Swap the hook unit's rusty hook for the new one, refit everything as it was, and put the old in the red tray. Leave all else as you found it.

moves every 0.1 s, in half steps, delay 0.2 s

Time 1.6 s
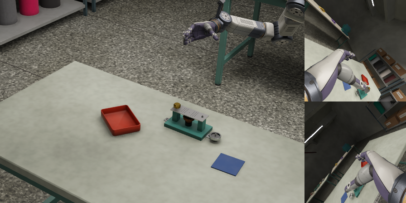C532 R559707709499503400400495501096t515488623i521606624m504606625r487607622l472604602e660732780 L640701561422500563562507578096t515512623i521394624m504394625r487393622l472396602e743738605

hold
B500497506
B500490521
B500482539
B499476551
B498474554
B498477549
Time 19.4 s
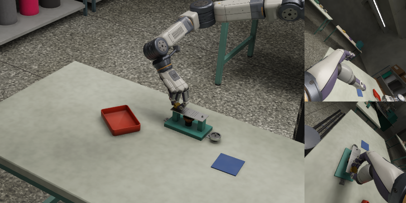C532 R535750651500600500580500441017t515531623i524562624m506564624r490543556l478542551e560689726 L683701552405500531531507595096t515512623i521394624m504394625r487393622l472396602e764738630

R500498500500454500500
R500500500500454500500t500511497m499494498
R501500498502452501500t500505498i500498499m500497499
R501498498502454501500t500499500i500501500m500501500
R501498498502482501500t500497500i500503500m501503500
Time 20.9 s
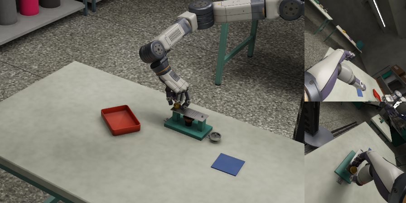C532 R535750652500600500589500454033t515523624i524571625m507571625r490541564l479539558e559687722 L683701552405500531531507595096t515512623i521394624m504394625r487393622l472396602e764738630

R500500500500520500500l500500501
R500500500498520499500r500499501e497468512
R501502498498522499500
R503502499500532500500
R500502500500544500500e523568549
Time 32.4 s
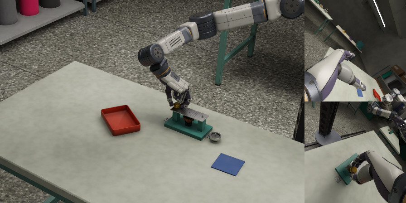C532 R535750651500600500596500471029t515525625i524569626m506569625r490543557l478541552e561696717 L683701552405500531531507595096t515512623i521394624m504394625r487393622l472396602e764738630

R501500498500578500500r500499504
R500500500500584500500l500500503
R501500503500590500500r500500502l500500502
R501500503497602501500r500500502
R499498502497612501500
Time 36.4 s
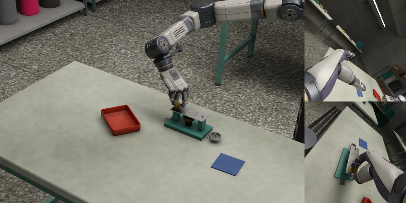C532 R535749651500600500576500435019t515529624i524563625m506564625r490543556l478542551e561690729 L683701552405500531531507595096t515512623i521394624m504394625r487393622l472396602e764738630

R499500502500454500500t500512497i499495499m500495499
R500500500500454500500t500512497i499494499m500494498
R501500498500454500500t500508498i499495499m500495498
R501500498502452501500t500503499i500499499m500499499
R501500498502460501500t500499500i500502500m500501500
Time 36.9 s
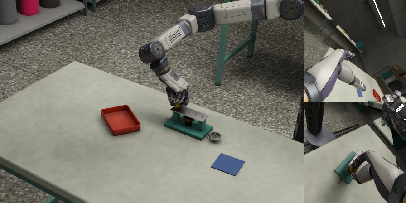C532 R535749651500600499596500472018t515530624i524563626m506564625r490543556l478542551e560693717 L683701552405500531531507595096t515512623i521394624m504394625r487393622l472396602e764738630

R501500498500490500500t500497500i500504500m500504500
R500500500500524500500t500495500i500505500m500506500
R501500503500536500500t499493500i500507500m500506500r500499502l501498502e494470534
R501500503500532500500i500505500r500498506l501497503
R500500500500526500500t500497500r500499504l500498505
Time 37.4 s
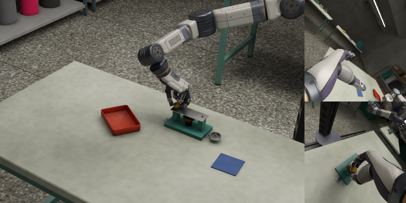C532 R535749651500600500596500472031t515524624i524570625m506570625r490542557l479541552e560693716 L683701552405500531531507595096t515512623i521394624m504394625r487393622l472396602e764738630

R501500498500524500500r500499503
R498500499500524500500r500500502l500500502
R499500502500526500500l501500502e495456522
R499498502498526499500r500500502
R501500498498524499500r500500502l501500502e498452519
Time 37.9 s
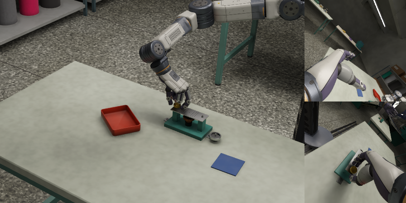C532 R535749652500600501587500451034t515522624i524571625m506571625r490541562l478539557e559686722 L683701552405500531531507595096t515512623i521394624m504394625r487393622l472396602e764738630

R502500496500524500500r500500502l500500502e504490521
R501502498500532500500r500500502e513534536
R499502502500542500500e526566552
R498500506500550500500e533578555
R499498502499554502500r500499501
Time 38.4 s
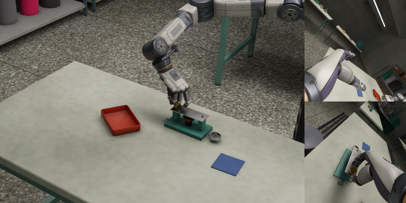C532 R535750651500600500573500431034t515522624i524571625m506571625r490541565l478539559e561686730 L683701552405500531531507595096t515512623i521394624m504394625r487393622l472396602e764738630

R500500500500560500500
R500500500500580500500
R500500500500600500500
R502498501499602502500e543532557
R503498499497598501500
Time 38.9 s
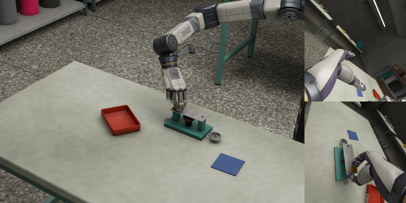C532 R535750652500600501508501400034t515522624i524571625m506571625r490540566l478539559e570699744 L683701552405500531531507595096t515512623i521394624m504394625r487393622l472396602e764738630

R501500498498596499500
R501500498500594500500e516522509
R501500498500594500500
R501500498500602500500
R498500499500610500500
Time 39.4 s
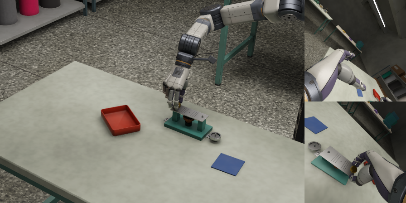C532 R536749651500600500431500427034t515522624i524571625m506571625r490540566l478539559e576706749 L683701552405500531531507595096t515512623i521394624m504394625r487393622l472396602e764738630

R499500497500616500500
R499500497502618501500t500505500i500495500m500495500
R499500497502618501500e455490401
R498500499502610501500i500495500m500495500e453468402
R497498503502574501500t500504500i500495500m500496500e466468436
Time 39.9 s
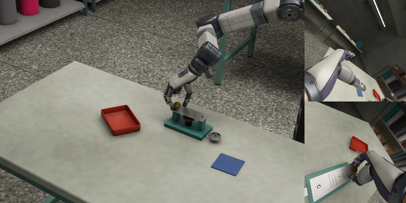C532 R536750651500600499400500509028t515525624i524568625m506568625r490540566l478539559e569709732 L683701552405500531531507595096t515512623i521394624m504394625r487393622l472396602e764738630

Rt500503500m500499500
Rt500501499i500499499m500498499
Rt501510497i499495498m500494497r500500498l501500499
Rt501512496i499494498m500493497r500500497l501500497
R500500500501478498500t500509498i499495499m500495499e507506518
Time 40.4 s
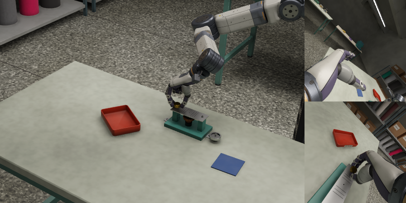C532 R535749651500600500409500541021t516529623i524564625m506565625r490540566l478539559e565705724 L683701552405500531531507595096t515512623i521394624m504394625r487393622l472396602e764738630

R502500501501436498500t501513496i499493498m500494498r500500497e524520556
R501500503500400500500t501517494i498491497m500492497r500500497l501501498e535514587
R501500503499386502500t501517494m500491496l501501498
R499498502499382502500t501518494i498490497m500490496r500500497l500501498
R499498502500384500500t501520493i499489496l500500498
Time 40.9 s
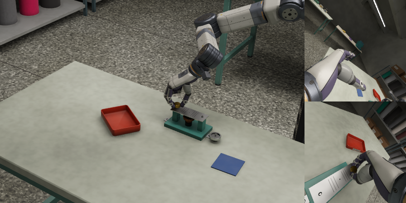C532 R535750651500600500401500483017t516532623i523563625m506564624r490540561l479540555e571707738 L683701552405500531531507595096t515512623i521394624m504394625r487393622l472396602e764738630

R499498502498388499500m499490496r500501497l500500498
R499498502498396499500t501519494i499490497l500501498
R499498502498402499500t500517494i498491497m499491497r500501498l500501498
R500498500498406499500t500515495i498492498m500492497r500501498
R500498500498408499500t500514495l500501499
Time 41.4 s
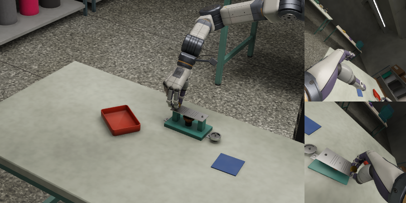C532 R535750652500600501463501407017t516532623i524563625m505564624r490541557l478541552e575702750 L683701552405500531531507595096t515512623i521394624m504394625r487393622l472396602e764738630

R498498499498406499500t500512496i498492498m501493498r500501499
R500498500500402500500r499502499
R500500500500400500500t499511497i499493498m500494498
R500500500500414500500e458458436
R500498500500430500500t500511497i499494498
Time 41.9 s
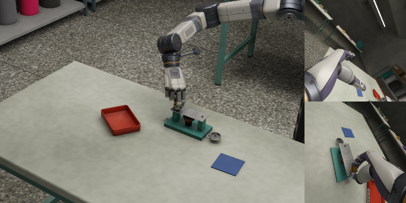C532 R535749651500600500537501407018t516531623i523563625m506564625r490543556l478542551e567697740 L683701552405500531531507595096t515512623i521394624m504394625r487393622l472396602e764738630

R500498500500440500500t500508498i499496499m500496499
R501500498500444500500t500506498i499498499m500497499
R500498500500450500500
R497498501500458500500t500507498
R499500502500464500500t500510498i500496499
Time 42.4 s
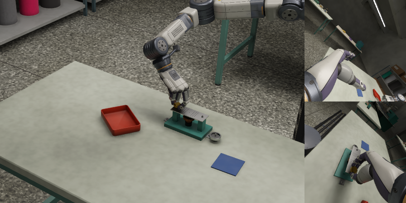C532 R535749651500600500580500440019t515530624i523563625m506564625r490543556l478542551e560685727 L683701552405500531531507595096t515512623i521394624m504394625r487393622l472396602e764738630

R500500500500464500500t500512497i500494499m500495498
R500500500500464500500i499493498m500494497
R501498498502464501500t500513496i499492498m500492497
R501498498502470501500t500511497m500492498
R501498498502482501500i499493498m500493498e504522480
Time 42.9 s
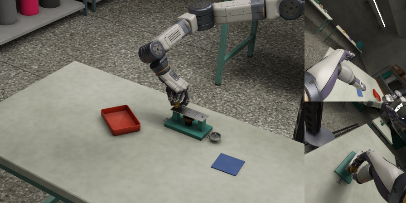C532 R535749651500600500595500468018t515531624i524563625m506565624r490543556l478542551e559692718 L683701552405500531531507595096t515512623i521394624m504394625r487393622l472396602e764738630

Re506522492
R500500500500498500500t500510497i499495498m500495498e508522497
R500498500500486500500t500504499i500498500m500498500e503514484
R500498500500470500500t500499500i500501500m500501500
R500498500500486500500t500497500i500503500m500503500
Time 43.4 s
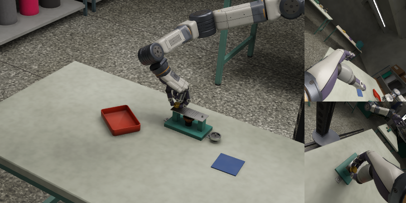C532 R535749651500600500598500480018t515530624i524563625m506564625r490543556l478542551e561697714 L683700552405500531531507595096t515512623i521394624m504394625r487393622l472396602e764738630

R502500501500518500500t500496500i500505500m500505500
R501500503500548500500t499494500i500507500m500506500r500499504l501498502e501490548
R501500503500564500500l501498503
R500500500500570500500r500498507l501498506e513504566
R501500498500574500500
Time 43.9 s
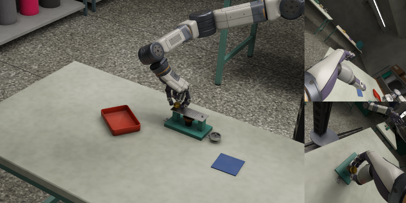C532 R535749652500600500589500455032t515524624i524571625m506571625r490542559l479540553e561695720 L683701552405500531531507595096t515512623i521394624m504394625r487393622l472396602e764738630

R500502500500584500500r500500503
R499500502500590500500r500500502l500500502
R501498503500600500500m501500500r500500502l500500502
R501498503499608502500
R499498502499608502500
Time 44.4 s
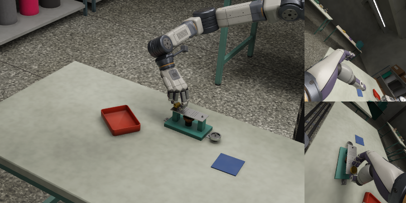C532 R535749651500600501531501405034t515523624i524571625m506571625r490541565l478539558e569703738 L683701552405500531531507595096t515512623i521394624m504394625r487393622l472396602e764738630

R500498500498604499500r500499501e535516550
R501500498498600499500
R501502498500600500500
R501500498500600500500l500500501
R501500498500604500500
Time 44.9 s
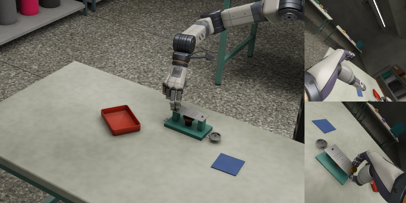C532 R535749652500600501452501412034t515523624i524571625m507571625r490540566l479539559e577709749 L683701552405500531531507595096t515512623i521394624m504394625r487393622l472396602e764738630

R501500498499610502500
R499500497499614502500
R497500497500618500500t500504500i500496500m500495500
R496500498503620499500
R498500499503612499500t500504500i500496500m500495500
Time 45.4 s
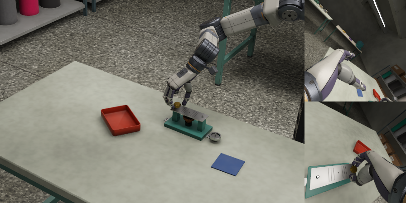C532 R536749651500600499400500499030t515524624i524570625m507569625r490540566l478539560e575716736 L683701552405500531531507595096t515512623i521394624m504394625r487393622l472396602e764738630

R500498500502572501500t500503500i500496500m500496500
Rt500503500i500496500
R501500503503506499500t500501500i500499500m500499499
Rt501506498i499498499m499496498r500500499l501500499
Rt501515496i498494498m499492497r500500497l501500497
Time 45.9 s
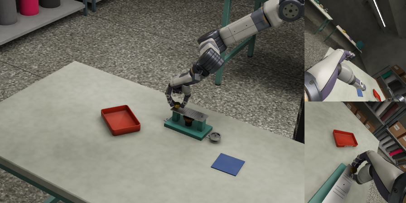C532 R535749651499600499409500541022t515528624i524565625m507566626r490540566l478539560e573720721 L683701552405500531531507595096t515512623i521394624m504394625r487393622l472396602e764738630

R499502502500474500500t501509498i499496499m499495499
R499500502500430500500t501512496i499493498m500493497r500500497
R500500504500398500500t501515495i499492498m500493497r500500497l501500498
R501500503500384500500t501517495m500492497l501500498
R499500502500380500500t500518494i499491497m500492497r500500497l501500498
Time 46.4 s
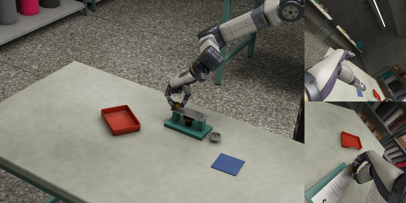C532 R535749651500600500400500502018t516531623i524565625m506563624r490540562l479539557e573716732 L683701552405500531531507595096t515512623i521394624m504394625r487393622l472396602e764738630

R499500502500382500500t500520493i498489497m500491497r500500497l500500498
R499500502500386500500m500490496l500500498e511460557
R499498502498396499500t500518493i498491497m500491496r500501497l500500498e495450537
R497498501498404499500t500516494l500501498
R497498501498406499500t500515495i499492498m500492497
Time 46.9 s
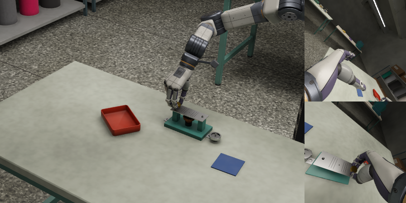C532 R535749651500600501452501412017t516532623i523564625m506564624r490540558l479540553e576707749 L683701552405500531531507595096t515512623i521394624m504394625r487393622l472396602e764738630

R498498499498406499500t500514495m500493497r500501499l500501499
R499500502500402500500r500501499l500501499
R500500500500394500500i499493498
R500500500500398500500t499513496m500493498r499502499l500501499
R498498499500414500500
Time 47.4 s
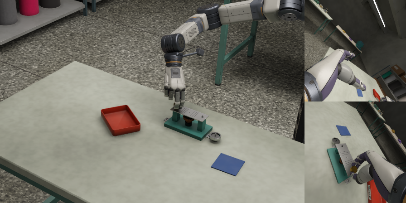C532 R535749651500600500536501407017t515531623i524564625m506564624r490541556l478541551e569699742 L683701552405500531531507595096t515512623i521394624m504394625r487393622l472396602e764738630

R501498498500428500500t500515495
R501500498500434500500e465442439
R500500500500442500500
R497498501500450500500
R500498500500456500500t500511497i499496499m500496498
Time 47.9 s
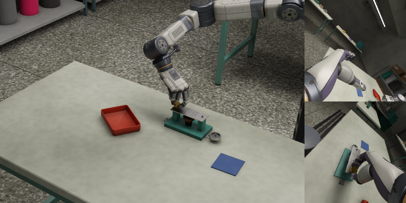C532 R535749651500600500583500443018t514531623i524563625m506563625r490543556l478542551e560688727 L683701552405500531531507595096t515512623i521394624m504394625r487393622l472396602e764738630

R500500500500458500500
R500500500500458500500
R501498498502464501500t500512497m500494498
R501498498502480501500
Rt501516495i499492498m500491497e506520492
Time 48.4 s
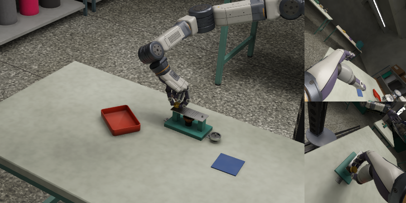C532 R535749651500600500596500473018t514531623i524564625m506564625r490543556l478542551e560693716 L683701552405500531531507595096t515512623i521394624m504394625r487393622l472396602e764738630

R500498500500498500500t501513496i499493498m500493498
R501500498500484500500t500505499i500498499m500497499
R501498498500470500500t500499500i500501500m500501500
R501498498502488501500t500497500i500504500m500503500
R502500501502522501500t499495500i500505500m500505500
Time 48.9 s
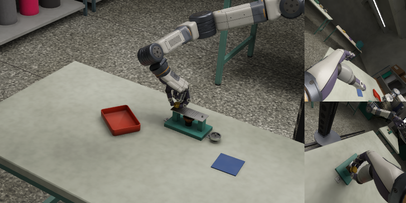C532 R535749651500600500599500488020t515529624i524565625m506564625r490543556l478542551e561697712 L683701552405500531531507595096t515512623i521394624m504394625r487393622l472396602e764738630

R501500503499552502500t500494500i500507500m500507500r500498503l500499501e501490553
R501500503499566502500i500504500m500505500r500498506l501498505e507494566
R500500500500572500500r500499505l500498504e515510567
R500500500500578500500r500500503l501498506
R500502500498588499500r500500502
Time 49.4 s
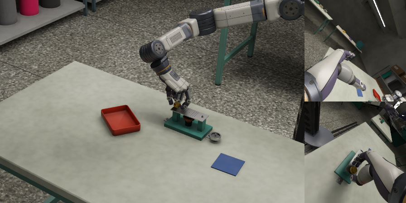C532 R535749651499600501585501448033t515523624i524571625m506571625r490541561l478540555e562697723 L683701552405500531531507595096t515512623i521394624m504394625r487393622l472396602e764738630

R499500502500594500500r500500502l501500504
R500500504500606500500r500500502l501500502
R501498503499612502500r500500502
R500498500497608501500r500500502l500500501e545524563
R501498498497602501500r500500502
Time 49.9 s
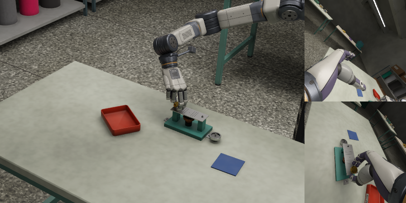C532 R535749652500600501516501401033t515523624i524571625m506571625r490541564l479539559e572707742 L683701552405500531531507595096t515512623i521394624m504394625r487393622l472396602e764738630

R503500499498598499500
R501500498500598500500r500499501
R501502498500600500500
R499500497500610500500
R499500497500616500500
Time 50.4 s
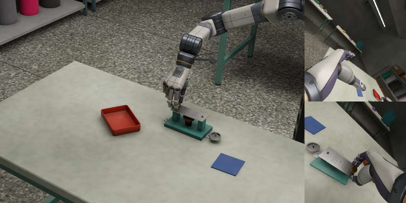C532 R536749652500600500434500425033t515523624i524571625m506571625r490540566l478539560e578711748 L683701552405500531531507595096t515512623i521394624m504394625r487393622l472396602e764738630

R498500499500618500500
R498500499500620500500t500504500i500497500m500496500
R498500499502620501500
R498498499503596499500i500497500m500496500
R500498500503552499500t500503500i500497500m500496500
